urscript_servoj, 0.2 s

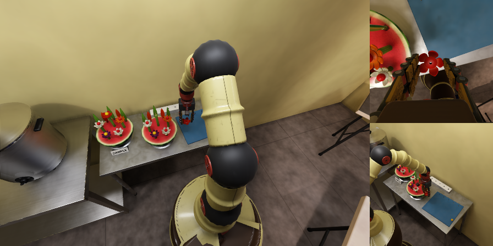R joints 25 13 32 96 0 37 8, 514 -230 197, 1 -1 -100, -55 -83 0, 52. Torso joints 299. Camera 36 144 982, 47 -36 -80, -60 -80 0
servoj([0.4442, 0.2338, 0.5585, 1.6829, -0.0056, 0.6536, 0.1447])
rq_move(155)
set_torso([0.299])

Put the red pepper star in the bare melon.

servoj([0.3833, 0.2230, 0.5092, 1.6459, 0.0003, 0.7510, 0.1392])
rq_move(157)
